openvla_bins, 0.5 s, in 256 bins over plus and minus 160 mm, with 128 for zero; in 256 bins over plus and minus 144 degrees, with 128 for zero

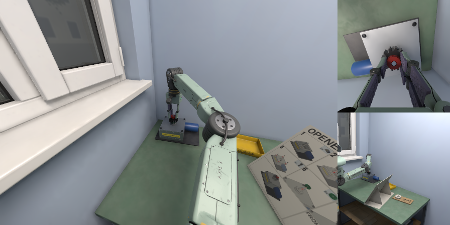R 30 16 725, 0 86 51, -91 -21 36, 28. Base. Camera 535, 0 -86 -51

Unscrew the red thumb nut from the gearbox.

128 128 128 128 112 118 80 128 128 128
